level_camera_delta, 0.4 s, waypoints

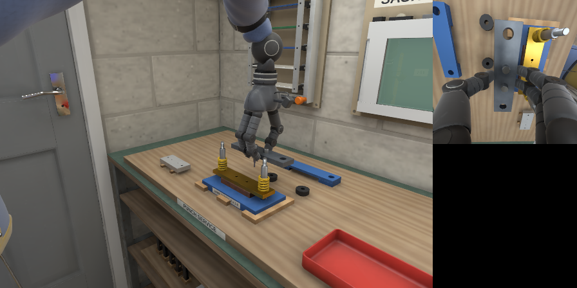R 115 279 733, -3 100 -2, -78 -4 -62, 38, tips 0 -30 176, 15 30 178, -15 30 178. Camera 1170, -1 34 94, 100 2 0

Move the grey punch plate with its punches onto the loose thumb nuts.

R570523490500500500485t500529489i500479493m500479493
